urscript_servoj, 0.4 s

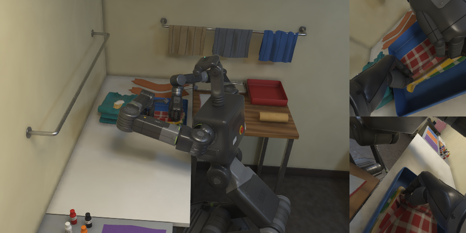R joints 86 62 -72 126 117 -75 -51, 325 -156 50, 0 0 -100, -39 92 0, 0, tips 10 38 124, 18 49 125, 4 52 126, -13 48 121, -28 49 109. L joints 112 17 -103 99 88 -44 19, 468 -96 50, 1 0 -100, -38 92 0, 0, tips 16 -37 126, 23 -51 126, 5 -51 125, -13 -47 122, -27 -48 109. Torso joints 184. Base. Camera -393 1483 1246, 34 -76 -55, -90 -44 4
servoj([1.4970, 1.0770, -1.2529, 2.2010, 2.0358, -1.3036, -0.8951]) # right
rq_move(255) # right
set_thumb([0.010, 0.038, 0.124]) # right
set_index([0.018, 0.049, 0.125]) # right
set_middle([0.004, 0.052, 0.126]) # right
set_ring([-0.013, 0.048, 0.121]) # right
set_little([-0.028, 0.049, 0.109]) # right
servoj([1.9472, 0.2881, -1.7919, 1.7307, 1.5428, -0.7620, 0.3287]) # left
rq_move(255) # left
set_thumb([0.016, -0.037, 0.126]) # left
set_index([0.023, -0.051, 0.126]) # left
set_middle([0.005, -0.051, 0.125]) # left
set_ring([-0.013, -0.047, 0.122]) # left
set_little([-0.027, -0.048, 0.109]) # left
set_torso([0.184])
set_base([0.000, 0.000, 0.0000])

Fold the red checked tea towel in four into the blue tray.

servoj([1.4914, 1.0704, -1.2577, 2.2107, 2.0236, -1.2922, -0.8824]) # right
rq_move(216) # right
set_thumb([0.015, 0.029, 0.124]) # right
set_index([0.021, 0.065, 0.127]) # right
set_middle([0.004, 0.065, 0.126]) # right
set_ring([-0.013, 0.065, 0.122]) # right
set_little([-0.028, 0.066, 0.110]) # right
servoj([1.9444, 0.3018, -1.7960, 1.7450, 1.5355, -0.7590, 0.3304]) # left
rq_move(217) # left
set_thumb([0.015, -0.030, 0.124]) # left
set_index([0.021, -0.065, 0.126]) # left
set_middle([0.004, -0.065, 0.125]) # left
set_ring([-0.013, -0.065, 0.123]) # left
set_little([-0.029, -0.067, 0.110]) # left
